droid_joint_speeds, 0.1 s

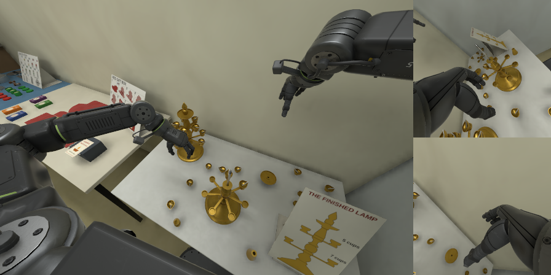R joints 131 29 -115 99 -90 67 -110, 556 -82 1206, 0 0 -100, 100 0 0, 81, tips 13 -10 103, 18 89 104, 3 90 105, -11 90 102, -24 88 86. L joints 74 76 -78 121 109 -59 -43, 404 222 1018, 0 0 -100, -18 98 0, 50, tips 12 -8 105, 20 -71 106, 6 -71 105, -9 -34 55, -18 -33 50. Torso joints 768. Base. Camera 130 27 1440, 66 22 -72, 32 -95 0

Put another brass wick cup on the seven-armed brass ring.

[0.01, 0.00, 0.00, 0.01, 0.00, 0.01, 0.01, 0.00, 0.000, 0.000, 0.000, 0.000, 0.000, 0.000, 0.000, 0.000, 0.000, 0.000, 0.000, 0.000, 0.000, 0.000, 0.000, 0.00, 0.01, 0.00, 0.01, 0.00, 0.00, -0.01, 0.37, 0.000, 0.000, 0.000, 0.000, 0.000, 0.000, 0.000, 0.000, 0.000, 0.000, 0.000, 0.000, 0.000, 0.000, 0.000, 0.000, -0.012, -0.088, 0.58]
